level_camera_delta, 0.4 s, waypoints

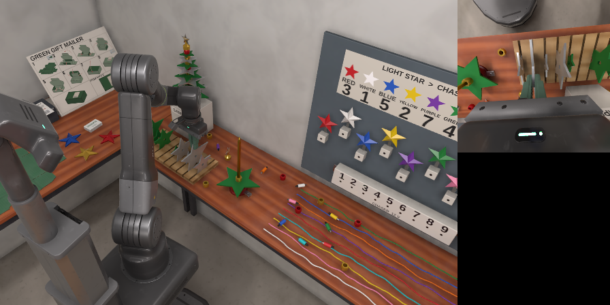R -138 985 1108, 0 100 0, -76 0 65, 4. Base. Camera 1112, 0 68 73, 100 0 0

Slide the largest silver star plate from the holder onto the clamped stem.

R501464496502517511496 B500500500
